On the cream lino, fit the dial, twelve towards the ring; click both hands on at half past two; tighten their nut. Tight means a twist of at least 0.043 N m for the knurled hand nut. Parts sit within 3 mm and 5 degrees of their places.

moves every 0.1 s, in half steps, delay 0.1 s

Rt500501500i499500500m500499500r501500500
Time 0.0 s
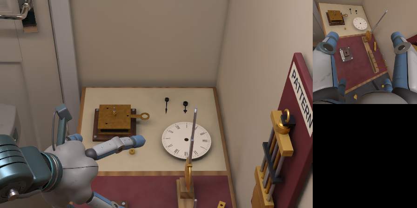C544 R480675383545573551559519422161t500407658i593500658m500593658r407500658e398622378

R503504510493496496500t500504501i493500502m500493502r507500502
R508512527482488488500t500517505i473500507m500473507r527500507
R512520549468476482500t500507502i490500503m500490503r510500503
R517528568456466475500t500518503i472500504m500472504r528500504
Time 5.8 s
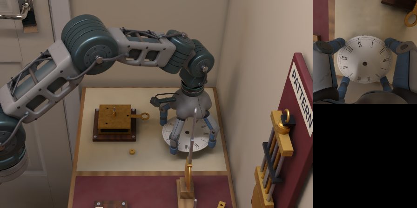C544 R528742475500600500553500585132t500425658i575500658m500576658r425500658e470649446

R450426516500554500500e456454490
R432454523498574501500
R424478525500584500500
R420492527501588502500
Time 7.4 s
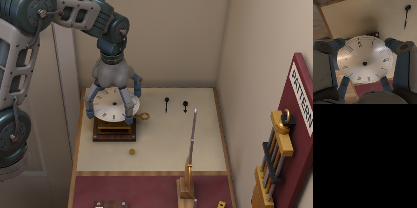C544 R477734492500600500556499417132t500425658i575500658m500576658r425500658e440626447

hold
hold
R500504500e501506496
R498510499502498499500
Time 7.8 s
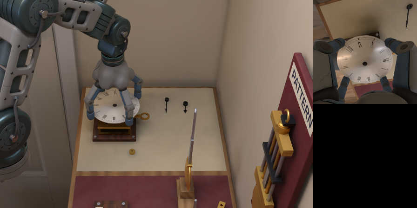C544 R477735492500600500556500417132t500425658i575500658m500576658r425500658e440626448

R497518497
R500526500
R500526500
R500522500
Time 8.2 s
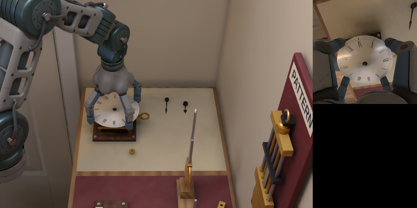C544 R477740492500600501556500417132t500425658i575500658m500576658r425500658e442628448

R500516500
R500512500
R502508499
hold
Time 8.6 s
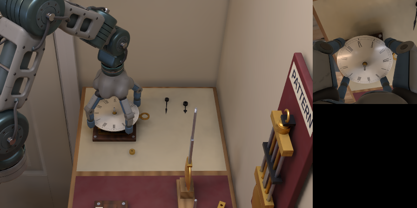C544 R477743492500600501556500417132t500425658i575500658m500575658r425500658e443629450

hold
Rt500514501i480500502m500477501r521500502
Rt500505502i498500501m500488503r502500501
Rt500494502i526500495m500499503r475500495
Rt500484500i544500484m500513501r457500484
Rm500518498r460500483
Ri526500485r473500484
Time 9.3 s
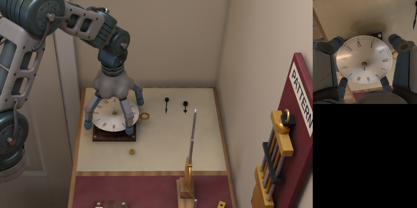C544 R477743491500600500556500417141t500418660i595500656m500578660r405500655e443629450

Rt500495499i513500490r487500491
Rm500503499r493500494
hold
R500492500500494500500i502500498
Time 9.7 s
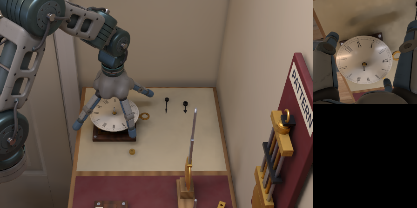C544 R477743491500600501556500417161t500407658i622500640m500593657r377500639e443629450

R500476500500480500500
R500470500500458500500t500512500m500488500
R498476499498430501500
R500484500498412501500t500511500m500488500
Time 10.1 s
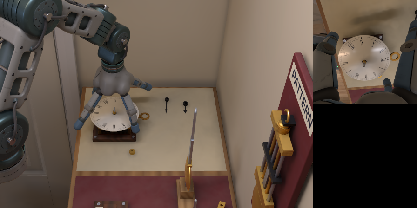C544 R477739492500600501569500427161t500409658i624500638m500591658r376500638e442628448

R500490500500404500500t500510499m500489499
R500494500500402500500t500511500m500489500
R500496500500402500500t500511500m500489500
R500496500500404500500t500511500m500488500
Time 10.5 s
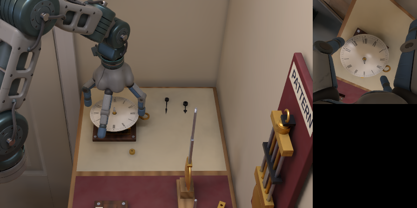C544 R477737491500600500599500487132t500425658i624500638m500575657r376500638e441627447

R500498500500404500500t500511500m500488500
R500498500500404500500t500511500m500488500
R500500500500404500500t500511500m500488500
R500500500499404498500t500511500m500488500
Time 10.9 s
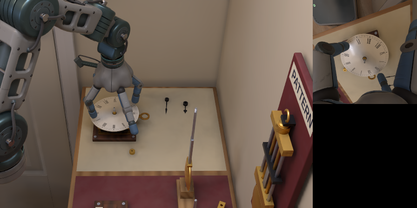C544 R477736492500600500583500555105t500438658i624500638m500562658r376500638e441627447

R500500500499404498500t500512500m500488500
R500500500500404500500t500512493m500488494e498506494
R500500500500404500500t500513483m500488485
R500498500500404500500t500512474m500488477
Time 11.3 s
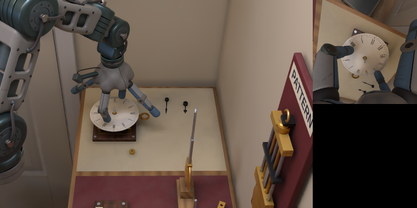C544 R477736492500600500527500596076t500453657i624500638m500548657r376500638e441628446

R499498502500404500500t500511477m500488475
R503500503500408500500t500511485m500489482
R510500507499414498500t500511494m500489490
R537500521499436498500t500506498m500491496
